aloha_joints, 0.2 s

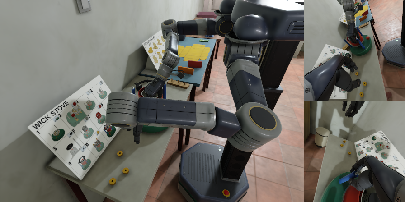R joints 1 83 -103 93 49 -52 61, 405 164 172, 0 4 -100, 66 75 3, 15, tips 15 30 125, 24 61 125, 6 61 125, -10 43 56, -22 42 51. L joints 82 78 -73 70 111 -99 -83, 409 447 260, 0 0 -100, -25 97 0, 29, tips 15 -25 124, 23 -69 125, 6 -69 125, -10 -40 65, -21 -39 59. Torso joints 631. Base. Camera 265 828 700, 18 -78 -59, -98 -20 -4
[1.426, 1.367, -1.282, 1.230, 1.929, -1.722, -1.454, 0.31, 0.015, -0.025, 0.124, 0.023, -0.069, 0.125, 0.006, -0.069, 0.125, -0.010, -0.040, 0.065, -0.021, -0.039, 0.059, 0.013, 1.448, -1.801, 1.622, 0.853, -0.905, 1.061, 0.16, 0.015, 0.030, 0.125, 0.024, 0.061, 0.125, 0.006, 0.061, 0.125, -0.010, 0.043, 0.056, -0.022, 0.042, 0.051, 0.631, 0.000, 0.000, 0.000]

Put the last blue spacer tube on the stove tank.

[1.418, 1.340, -1.305, 1.402, 1.923, -1.633, -1.315, 0.23, 0.015, -0.031, 0.123, 0.023, -0.065, 0.124, 0.006, -0.065, 0.124, -0.010, -0.040, 0.065, -0.021, -0.039, 0.058, 0.015, 1.473, -1.782, 1.636, 0.882, -0.922, 1.053, 0.24, 0.015, 0.026, 0.125, 0.024, 0.065, 0.125, 0.006, 0.066, 0.125, -0.010, 0.043, 0.055, -0.022, 0.042, 0.051, 0.631, 0.000, 0.000, 0.000]
